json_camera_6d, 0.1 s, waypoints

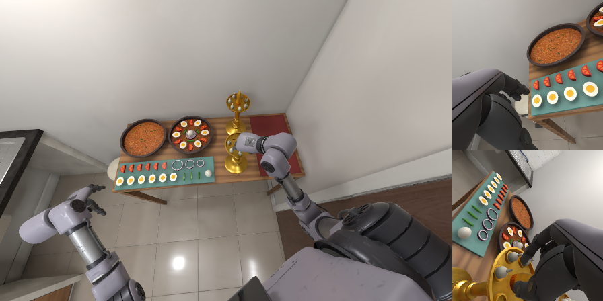R 72 -11 683, -3 4 100, -98 -20 -2, 14, tips 15 26 124, 22 67 125, 5 43 74, -11 40 66, -27 38 59. L -538 216 651, 6 46 89, 47 77 -43, 96, tips 15 12 123, 26 -105 124, 5 -106 125, -16 -106 122, -40 -102 103. Base. Camera 1744, 0 -43 -90
{"right": {"position": [0.072, -0.011, 0.683], "rotation": [-0.200, 0.979, -0.044, -0.979, -0.201, -0.021], "gripper": 0.014, "thumb": [0.015, 0.026, 0.124], "index": [0.022, 0.067, 0.125], "middle": [0.005, 0.043, 0.074], "ring": [-0.011, 0.040, 0.066], "little": [-0.027, 0.038, 0.059]}, "left": {"position": [-0.538, 0.216, 0.651], "rotation": [0.881, -0.444, 0.166, 0.469, 0.769, -0.434], "gripper": 0.096, "thumb": [0.015, 0.012, 0.123], "index": [0.026, -0.105, 0.124], "middle": [0.005, -0.106, 0.125], "ring": [-0.016, -0.106, 0.122], "little": [-0.040, -0.102, 0.103]}, "base": [0.000, 0.000, 0.000]}

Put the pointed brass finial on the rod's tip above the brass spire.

{"right": {"position": [0.122, -0.047, 0.677], "rotation": [-0.663, 0.740, 0.112, -0.713, -0.670, 0.205], "gripper": 0.015, "thumb": [0.015, 0.027, 0.124], "index": [0.022, 0.067, 0.125], "middle": [0.005, 0.044, 0.073], "ring": [-0.012, 0.041, 0.065], "little": [-0.027, 0.037, 0.059]}, "left": {"position": [-0.539, 0.215, 0.651], "rotation": [0.881, -0.444, 0.166, 0.469, 0.769, -0.434], "gripper": 0.096, "thumb": [0.015, 0.012, 0.123], "index": [0.026, -0.105, 0.124], "middle": [0.005, -0.106, 0.125], "ring": [-0.016, -0.106, 0.122], "little": [-0.040, -0.102, 0.103]}, "base": [0.000, 0.000, 0.000]}
